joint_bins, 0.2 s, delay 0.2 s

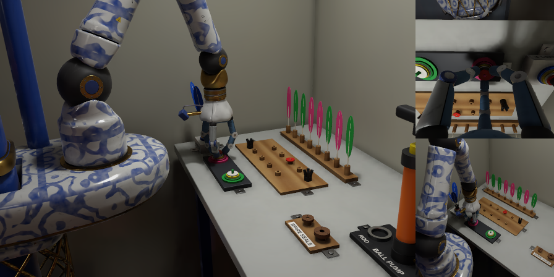R joints -8 27 7 130 -8 23 -31, 392 87 40, 0 0 -100, 60 80 0, 21, tips 0 -18 146, 16 9 147, -16 9 147. Torso joints 533. Base. Camera -19 -911 475, 34 88 -35, 92 -38 -6

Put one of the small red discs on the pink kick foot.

128 128 128 128 128 128 128 47 128 126 128 129 129 128 126 129 128 128 128 128 128
